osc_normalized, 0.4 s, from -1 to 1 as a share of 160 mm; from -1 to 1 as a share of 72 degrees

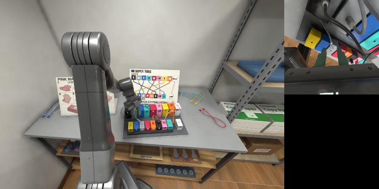R 316 -331 105, -37 -4 -93, 11 -99 0, 28. Base. Head -38 39. Camera -101 -54 681, 62 -48 -62, -61 -79 0

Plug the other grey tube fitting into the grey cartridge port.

[-0.086, -0.009, -0.193, 0.005, 0.006, -0.011, 0.49, 0.000, 0.000, 0.000, 0.000, 0.000]
